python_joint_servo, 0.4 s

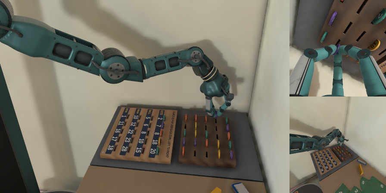R joints -39 52 43 -22 -53 -143, 598 387 63, 9 10 -99, -98 -18 -11, 2, tips 0 -11 153, 8 4 151, -7 4 151. Torso joints 523. Base. Camera 679 -511 628, -32 81 -49, 94 35 -4
arm.servo_j([-0.685, 0.905, 0.742, -0.377, -0.920, -2.491])
arm.gripper.move(0.002)
arm.move_thumb(0.000, -0.011, 0.153)
arm.move_index(0.008, 0.004, 0.151)
arm.move_middle(-0.007, 0.004, 0.151)
torso.move(0.523)
base.move(0.000, 0.000, 0.000)

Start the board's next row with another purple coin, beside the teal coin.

arm.servo_j([-0.752, 0.706, 1.218, -0.369, -1.228, -2.549])
arm.gripper.move(0.000)
arm.move_thumb(0.000, 0.005, 0.144)
arm.move_index(-0.004, -0.004, 0.143)
arm.move_middle(0.007, -0.005, 0.142)
